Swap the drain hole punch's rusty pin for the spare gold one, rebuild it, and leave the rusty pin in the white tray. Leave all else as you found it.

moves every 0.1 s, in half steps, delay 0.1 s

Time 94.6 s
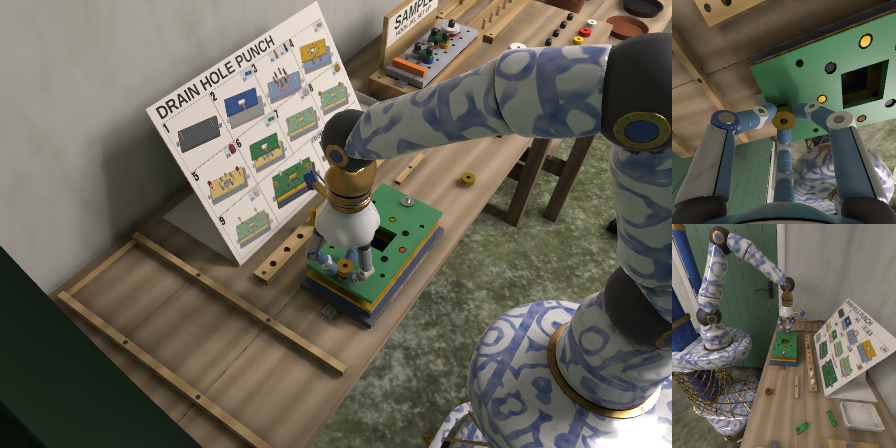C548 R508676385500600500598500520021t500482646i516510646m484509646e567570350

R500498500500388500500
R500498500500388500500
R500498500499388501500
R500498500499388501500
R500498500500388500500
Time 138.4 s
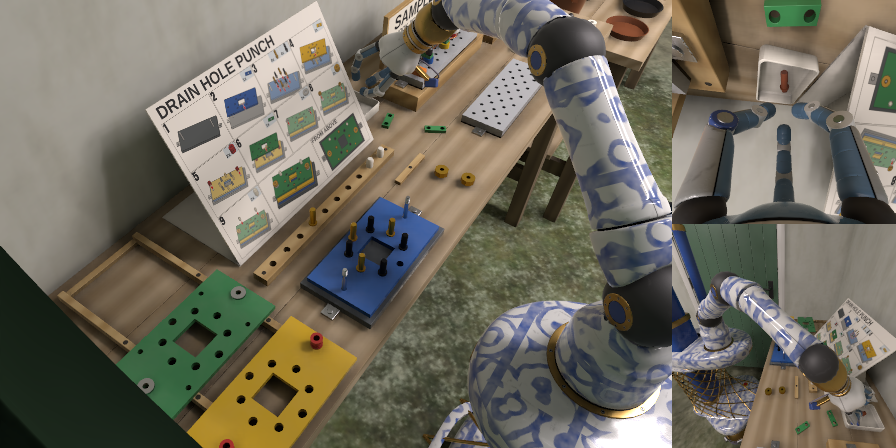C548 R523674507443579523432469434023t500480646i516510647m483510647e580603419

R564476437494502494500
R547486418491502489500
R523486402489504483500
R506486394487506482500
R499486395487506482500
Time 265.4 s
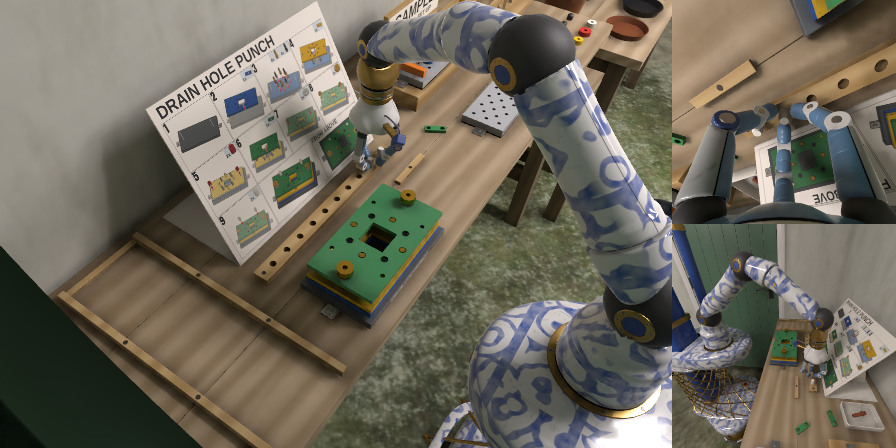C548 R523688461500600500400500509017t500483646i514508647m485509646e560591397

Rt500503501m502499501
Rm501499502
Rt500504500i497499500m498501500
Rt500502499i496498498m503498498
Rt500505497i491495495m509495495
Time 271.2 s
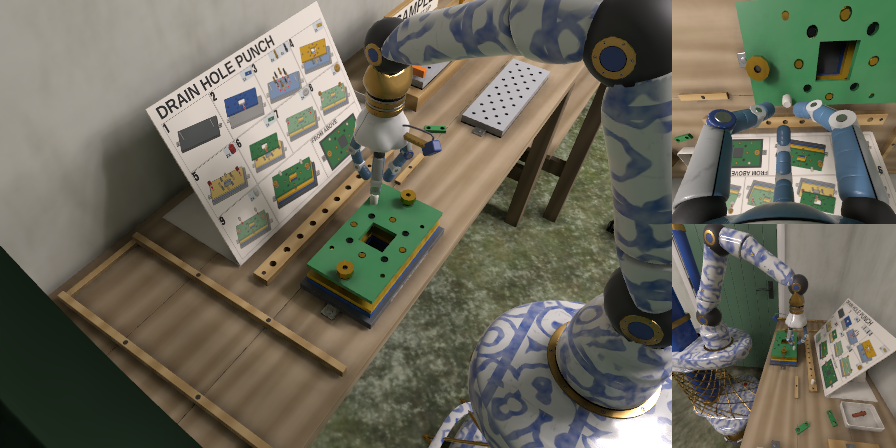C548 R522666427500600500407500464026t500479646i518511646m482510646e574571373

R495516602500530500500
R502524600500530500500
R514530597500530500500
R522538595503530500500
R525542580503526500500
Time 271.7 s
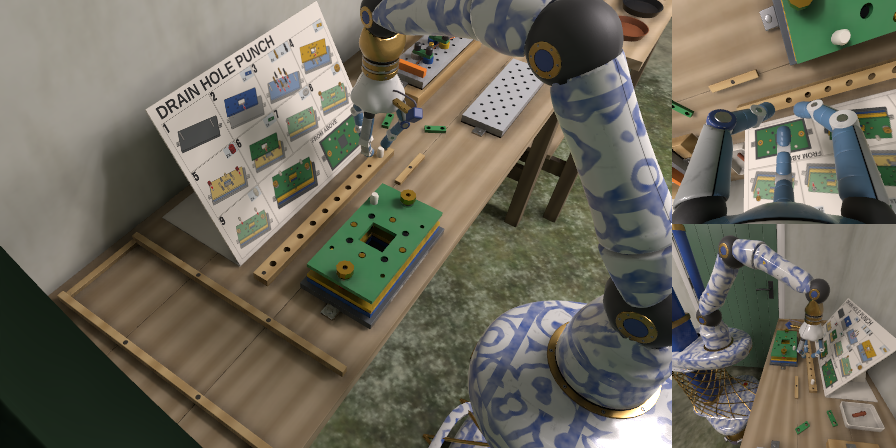C548 R523670453500600499400500491027t500479646i519511646m481511646e565582389

R523540562501520501500
R516534541501514501500
R509526523503510500500
R503516508
R503510503
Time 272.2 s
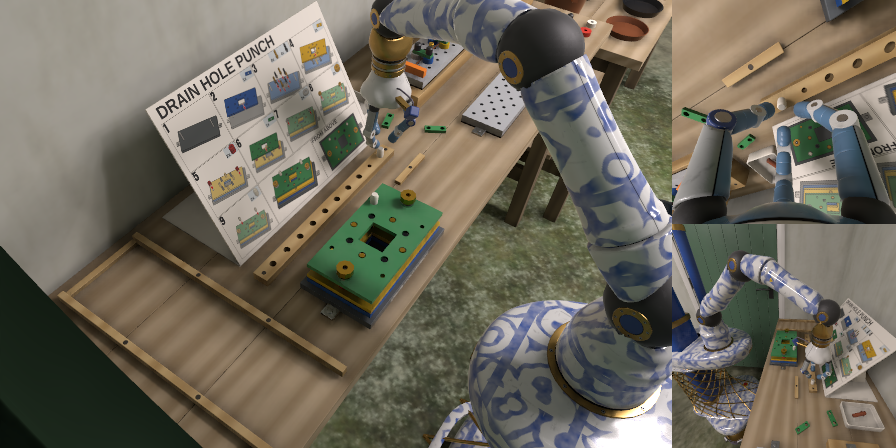C548 R528679468500600500400500509027t500479646i519511646m481511646e563591400

R501504501
hold
hold
hold
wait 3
R500510500
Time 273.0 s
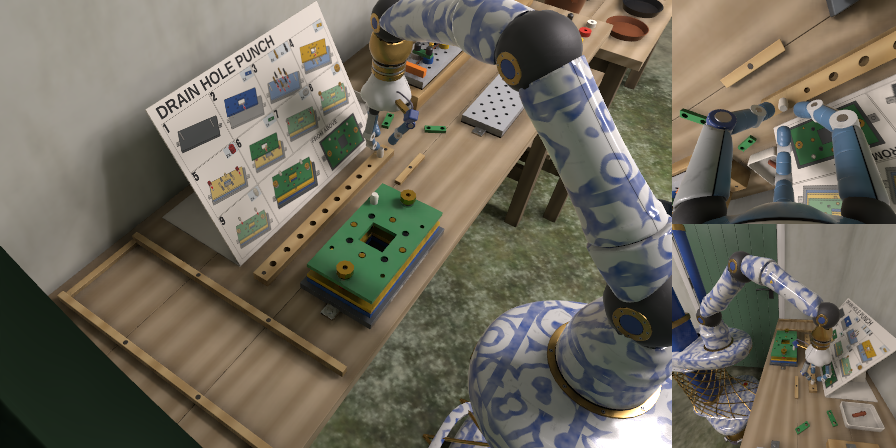C548 R528681469500600500400500509027t500479646i519511646m481511646e563591400

R500520503
R500526503
R501528501
R500522500
R500514500
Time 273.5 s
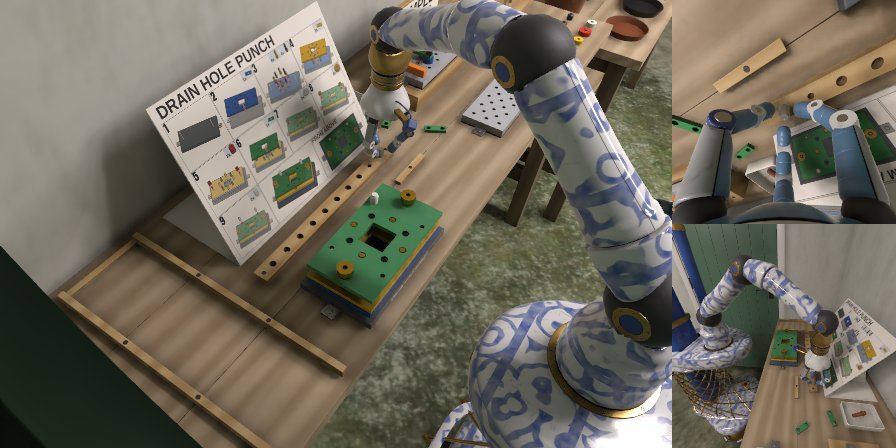C548 R528687469501600500400501509027t500479646i519511646m481511646e562593401

R500506500
R500502500
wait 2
Rt500501500i498499500m502499500
Rt500507500i493496500m506497500
Rt500504500i497498500m503498500
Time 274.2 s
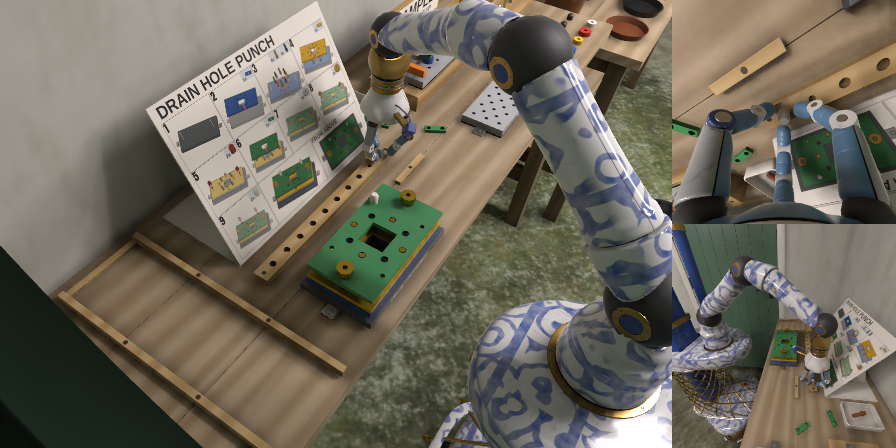C548 R528688469500600500400500509025t500480646i518510646m482510646e561594402

Rt500503499i495497498m505497498
Rt500500501i499499500m501500500
Rt500503501i497498501m503498501
Ri498499501m502499501
Rt500505500i496498500m503498500
Rt500502499i497499499
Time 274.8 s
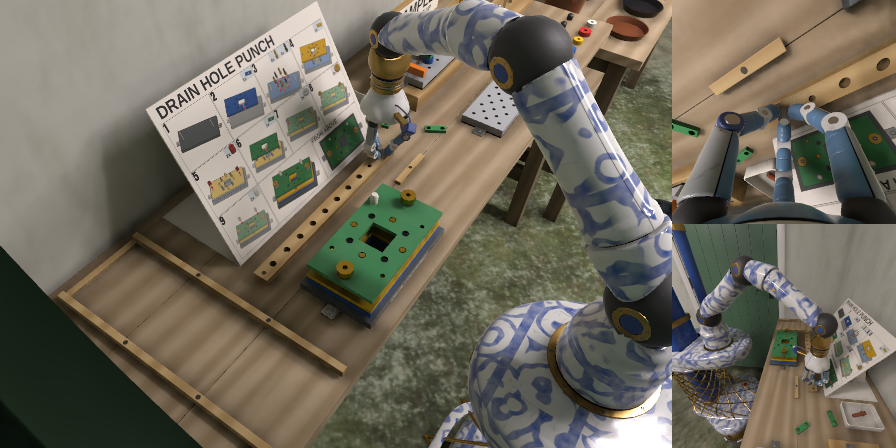C548 R528688469500600500400500509013t500486647i512507647m487507647e561594402

Rt500506497i493496496m507496496
Rt500509495i488493493m512493493
Rt500510495i487492492m514492492
R500498500m513493493
R500486500500498500500m512493493
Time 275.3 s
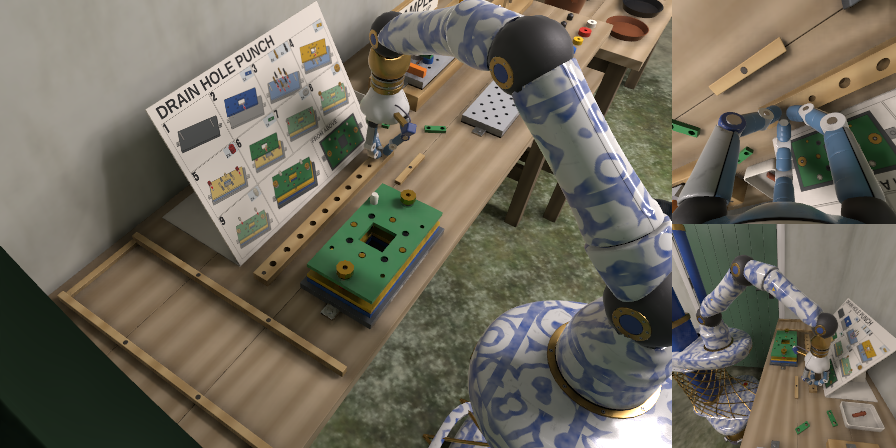C548 R528688469500600500400500509009t500488646i511506646m489506646e561594402

R499472499500494500500
R497448492500490500500
R494432480500488500500e507472473
R485432452500482500500
R474446427500480500500
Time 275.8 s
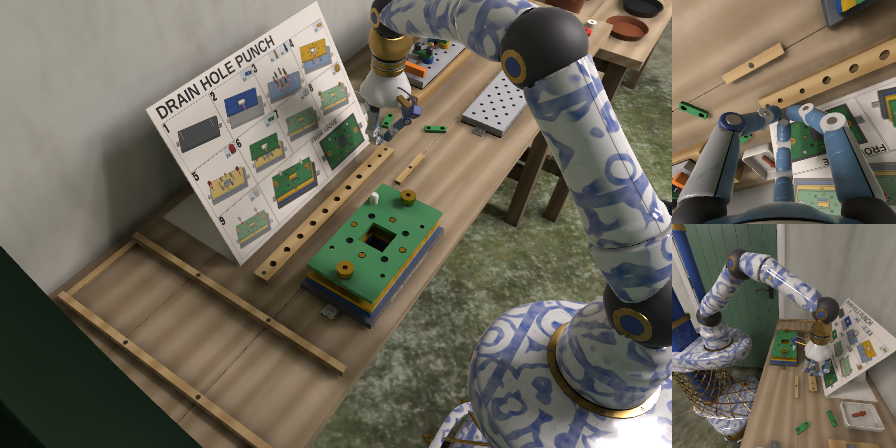C548 R527676465500600501400500501009t500488646i511506646m489506646e563589398

R468468410499480499500
R464488400497482500500
R464498397497482500500
R465498396499482499500
R465500396499482499500
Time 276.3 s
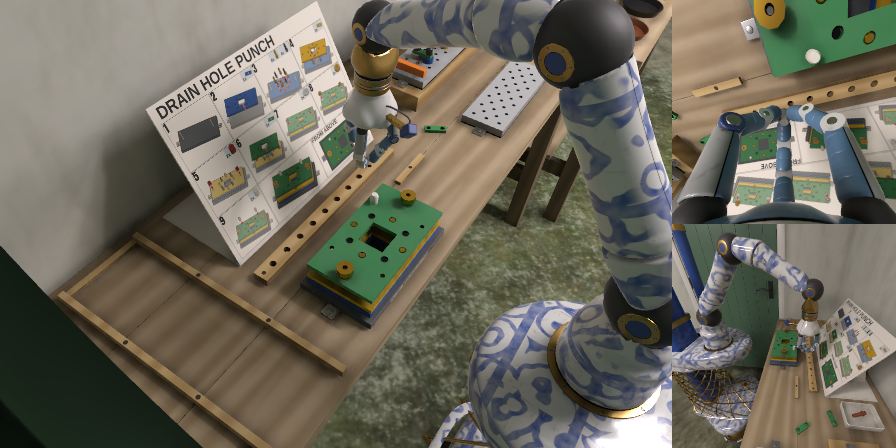C548 R517670439500600500402500482009t500488646i511506646m489506646e566578383

R464500397500482500500
R464500397500482500500
R465500399497482500500
R467498408497482500500
R471500418499484499500
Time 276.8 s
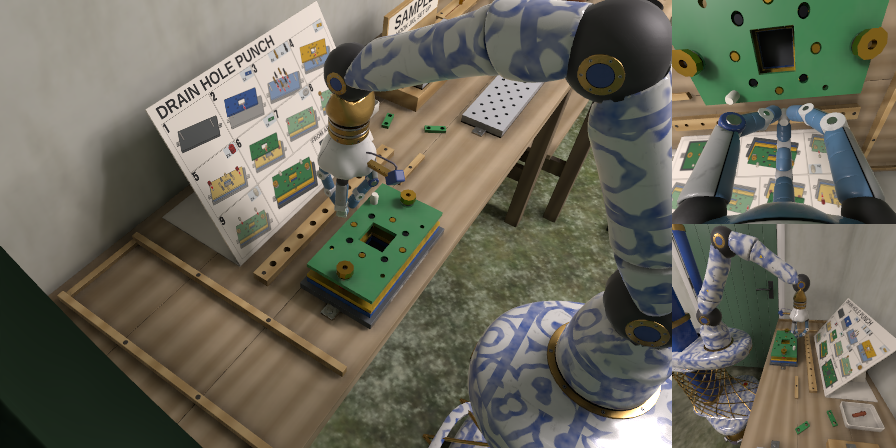C548 R507670411500600501406500465009t500488646i511506646m489506646e568572370

R480502441499490499500
R487504465497494500500
R494506483
R499508493
hold
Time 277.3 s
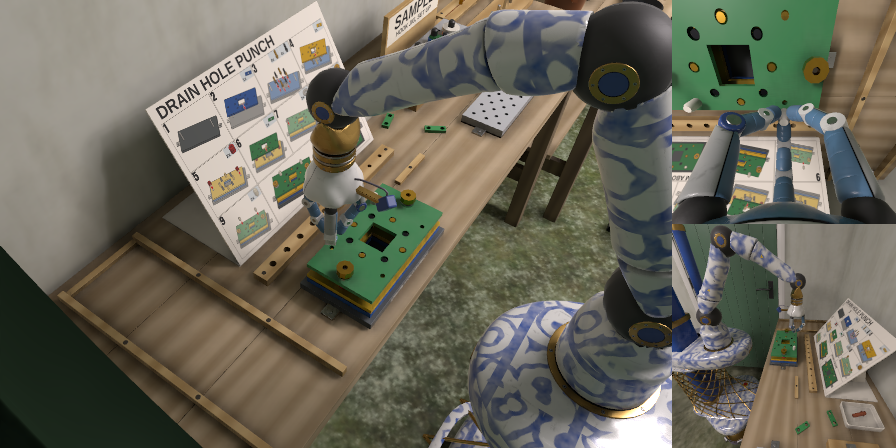C548 R503671399500600500409500459009t500488646i511506646m489506646e568571366

hold
R500500500
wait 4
R500510500
R500520500
R500520500
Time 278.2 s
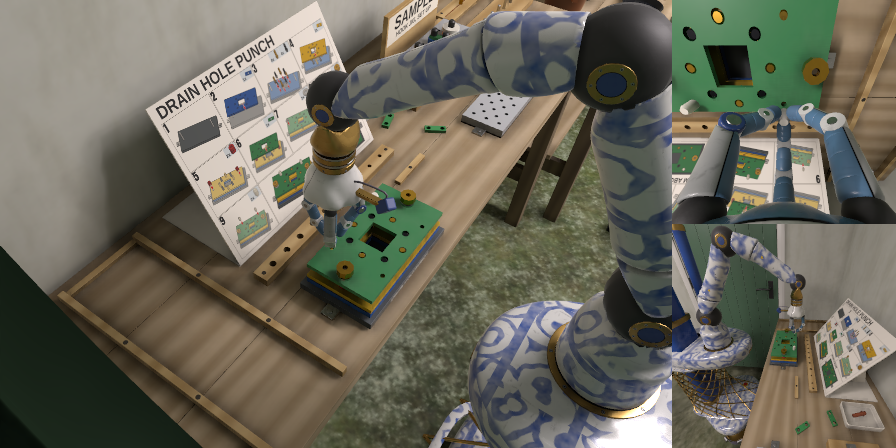C548 R503672399500600499409500459009t500488646i511506646m489506646e567572366

R501516501
R500514500
R500512500
R500506500
hold
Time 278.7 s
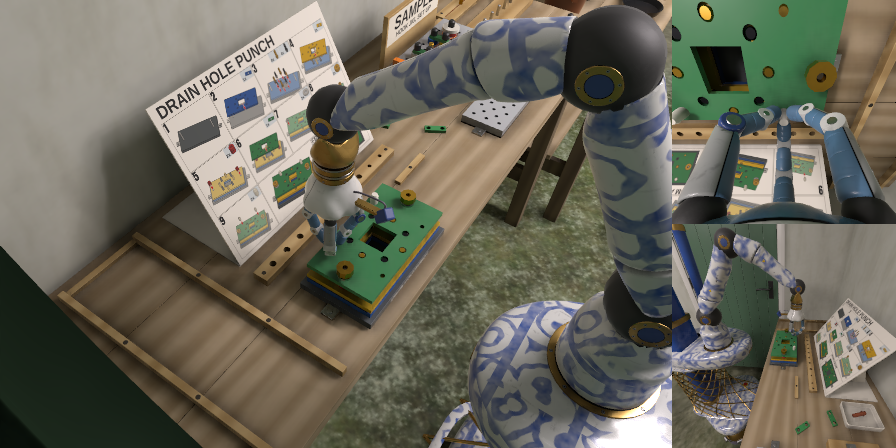C548 R503677399500600499409500459009t500488646i511506646m489506646e565573367

hold
Rt500505498i493497497m506496497
R500500500501498501500t500501500i499500500m501500500
Rt500499500i501500500m499500500
R500500500500500500500t500498500i501501500m499501500
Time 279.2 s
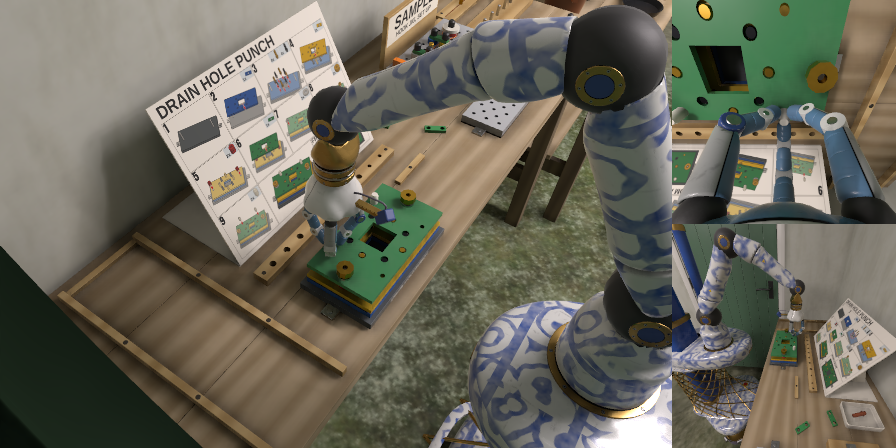C548 R503677399500600500409500458010t500487647i511506647m488507646e565573367

Rt500498499i502501499m498501499
Rt500497500i502501500m498501500
Rt500491500i508505500m492505500
R500498500t500486501i512507501m488507501
R500484500t500482500i516509500m484509500
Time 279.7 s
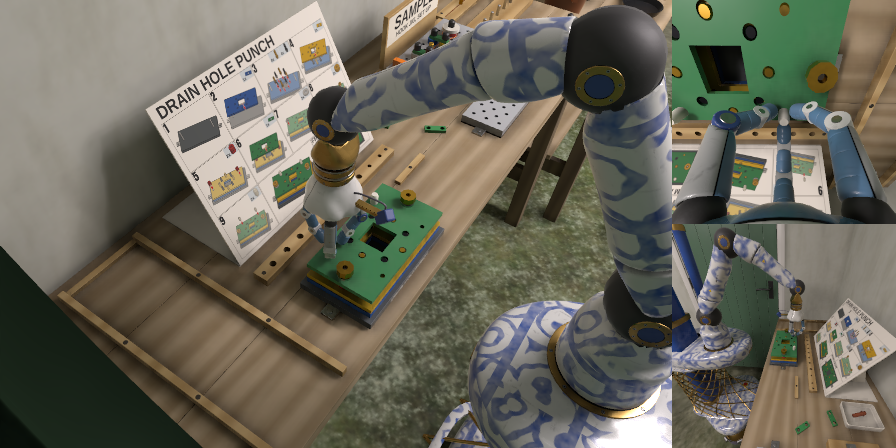C548 R503677399500600500409500458022t500481646i516509646m483510646e565573367

R501468501t500481500i517510500m483510500
R504450504t500482500i517510500m483510500
R513438504500498500500m489507500
R542442497500496500500
R571452488500496500500m498501500
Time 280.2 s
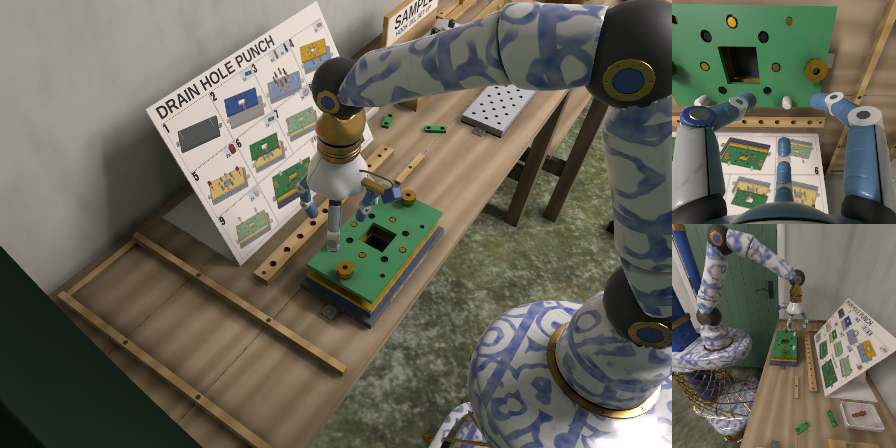C548 R506665399499600500410499457072t500456647i538522647m462522646e570570365

R585458482500496497500
R589464481500494497500
R589466481499494499500
R589466481499494499500
R576472482
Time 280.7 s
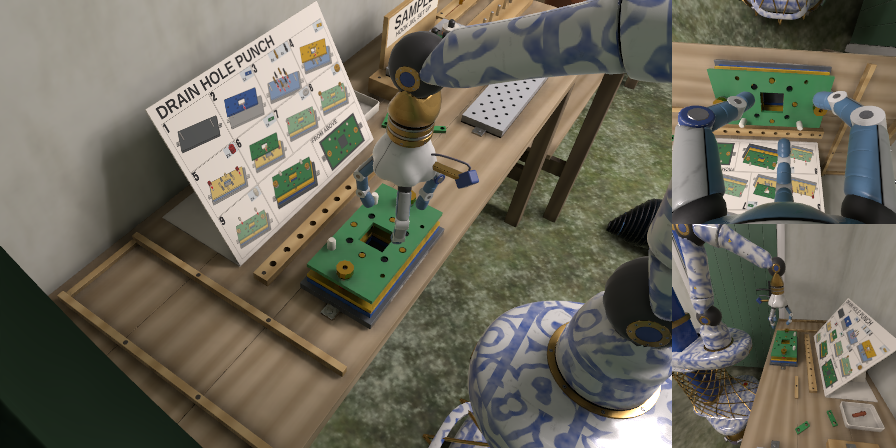C548 R529654394499600500412499453075t500455647i539523647m461523646e592563356

R559478485500498497500
R541484490500498497500
R528490494
R517494497499498499500
R510496498499498499500
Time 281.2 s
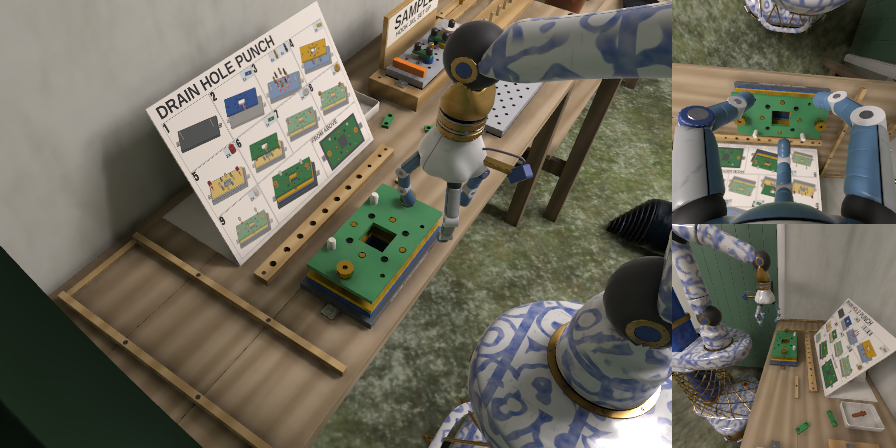C548 R542650391499600500413500451075t500455647i539523647m461523646e607562349

hold
hold
hold
hold
hold
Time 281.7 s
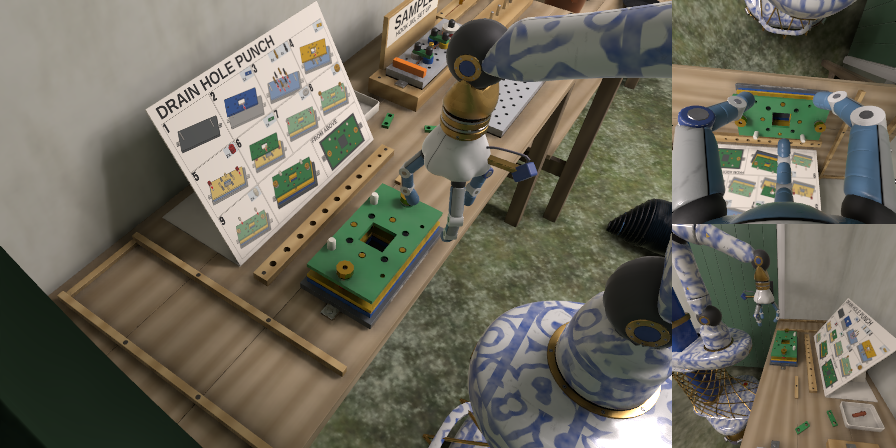C548 R543649391500600500413500450075t500455647i539523647m461523646e608562348

hold
hold
hold
hold
hold
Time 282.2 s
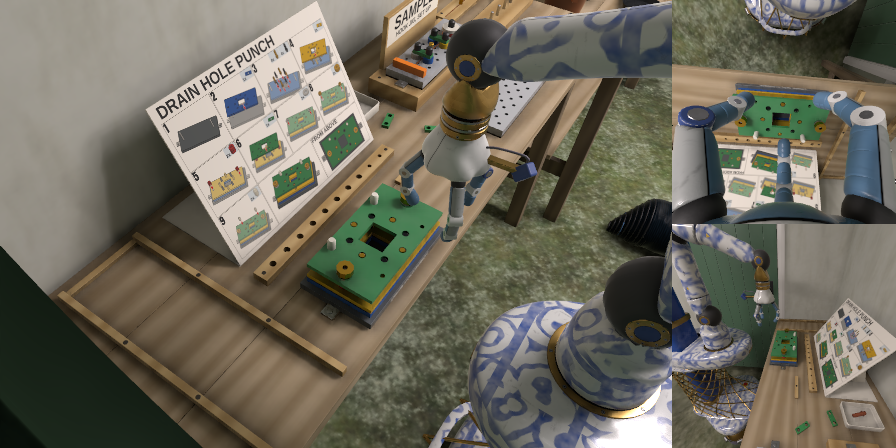C548 R543649391500600500413500450075t500455647i539523647m461523646e608562348

done
